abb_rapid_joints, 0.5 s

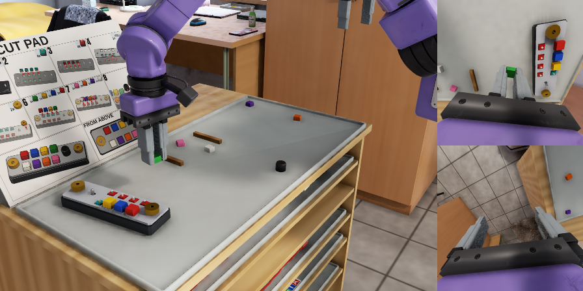R joints 105 42 91 98 60 123 -166, 500 -160 228, 0 0 -100, 0 100 0, 94. L joints 147 23 -36 98 18 -50 -29, 407 552 88, 0 0 -100, -7 100 0, 17. Torso joints 680. Base. Camera -256 939 469, 70 -57 -43, -63 -77 -1
T_ROB_R: MoveAbsJ [105.0,42.3,90.9,98.0,59.9,123.1,-165.9], vmax, fine, tool0;
T_ROB_R: g_MoveTo 94.0;
T_ROB_L: MoveAbsJ [147.1,23.0,-36.4,97.7,18.2,-50.4,-28.6], vmax, fine, tool0;
T_ROB_L: g_MoveTo 17.3;
Set_torso [680.1];
Set_base [0.0,0.0,0.0];

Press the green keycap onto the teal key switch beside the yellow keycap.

T_ROB_L: MoveAbsJ [137.1,35.4,-39.4,73.3,24.5,-62.8,-16.4], vmax, fine, tool0;
T_ROB_L: g_MoveTo 0.3;
Set_base [0.0,-0.1,0.0];
